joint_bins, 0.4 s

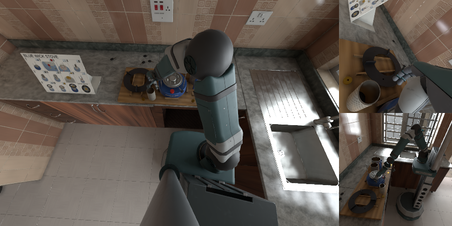R joints -43 33 112 -2 -3, 464 397 180, 3 -2 -100, 70 71 1, 74, tips 15 2 124, 24 91 126, 7 91 125. Torso joints 784. Base. Head 12 67. Camera -3 185 831, 38 8 -92, 20 -98 0

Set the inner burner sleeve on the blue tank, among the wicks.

122 135 132 118 136 198 128 128 128 128 128 128 128 128 128 128 128 128 128 128 128
